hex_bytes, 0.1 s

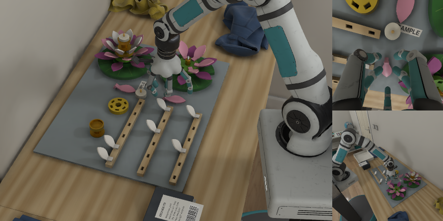R 30 1188 1289, -1 100 0, 84 1 55, 78, tips 0 -36 146, 35 -12 147, 12 16 146, -49 68 147, -19 -6 147. Base. Camera 1246, 2 71 71, 100 -3 0

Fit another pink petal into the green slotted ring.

7EA7F7855800800800829800800800800800800800800800800800800800800800800800800
